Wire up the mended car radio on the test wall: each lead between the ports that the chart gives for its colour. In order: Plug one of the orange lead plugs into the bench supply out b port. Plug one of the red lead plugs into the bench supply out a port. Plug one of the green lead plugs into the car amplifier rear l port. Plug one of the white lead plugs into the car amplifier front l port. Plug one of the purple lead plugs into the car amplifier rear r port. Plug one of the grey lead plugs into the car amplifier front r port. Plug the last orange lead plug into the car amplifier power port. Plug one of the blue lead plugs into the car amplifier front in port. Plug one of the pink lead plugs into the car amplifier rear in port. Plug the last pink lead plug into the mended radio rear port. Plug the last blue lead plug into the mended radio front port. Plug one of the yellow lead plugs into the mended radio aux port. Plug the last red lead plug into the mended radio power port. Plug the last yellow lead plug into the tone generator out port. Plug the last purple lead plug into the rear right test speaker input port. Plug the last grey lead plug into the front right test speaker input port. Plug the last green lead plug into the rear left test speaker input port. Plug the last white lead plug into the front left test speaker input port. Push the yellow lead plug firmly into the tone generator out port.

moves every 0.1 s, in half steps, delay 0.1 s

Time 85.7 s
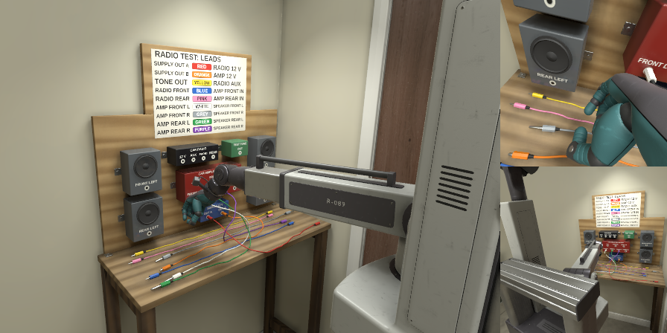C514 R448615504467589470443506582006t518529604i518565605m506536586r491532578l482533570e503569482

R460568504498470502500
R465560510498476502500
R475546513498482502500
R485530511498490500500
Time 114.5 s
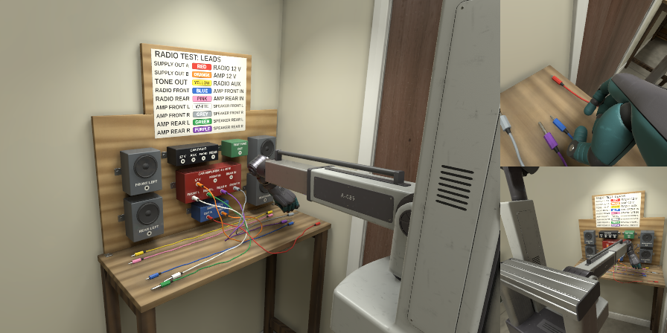C514 R542626569507590544585517450006t518531604i518565605m506537586r492532578l482532570e525576536

R518548509500512502500
R510530505500508500500
R504514502
hold
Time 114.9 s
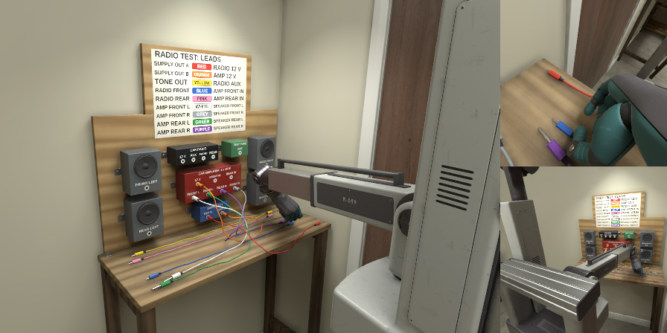C514 R545634570510590543581518445006t518531604i518565605m506537586r492532578l482532570e527583539

hold
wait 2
R498500500
hold
hold
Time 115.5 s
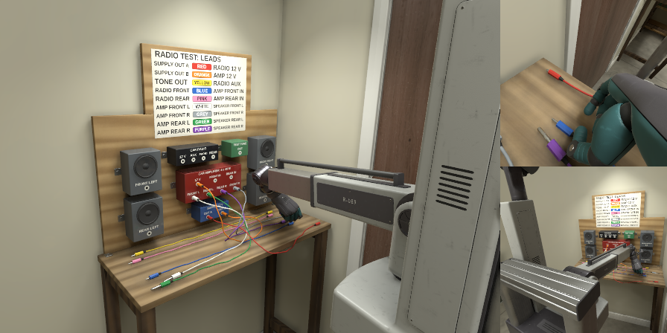C514 R545634570510590543581518445006t518531604i518565605m506537586r492532578l482532570e526583539

hold
R506506508500500504500
R511512517498502506500
R519520527496502508500
R524524533496502508500
